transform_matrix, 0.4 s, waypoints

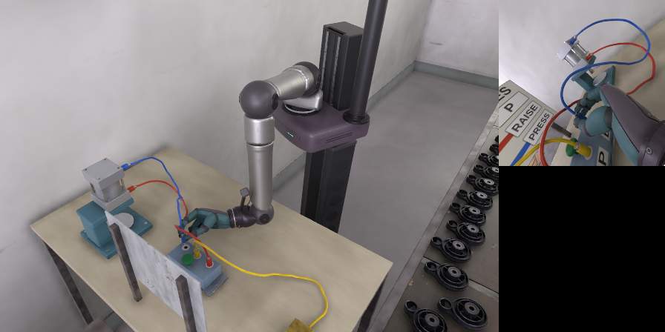R 596 246 96, 91 41 -7, 41 -91 3, 9, tips 15 34 124, 24 57 125, 6 59 125, -10 43 56, -22 42 50. Base. Camera 736 955 861, -35 -72 -60, -90 45 -1
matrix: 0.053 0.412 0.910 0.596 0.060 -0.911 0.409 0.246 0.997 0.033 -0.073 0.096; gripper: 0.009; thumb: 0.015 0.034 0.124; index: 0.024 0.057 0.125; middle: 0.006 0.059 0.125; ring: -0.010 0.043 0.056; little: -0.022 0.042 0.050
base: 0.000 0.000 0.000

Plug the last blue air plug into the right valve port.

matrix: 0.054 0.411 0.910 0.596 0.059 -0.911 0.408 0.246 0.997 0.032 -0.074 0.096; gripper: 0.000; thumb: 0.018 0.056 0.116; index: 0.022 0.047 0.122; middle: 0.005 0.048 0.121; little: -0.021 0.041 0.051
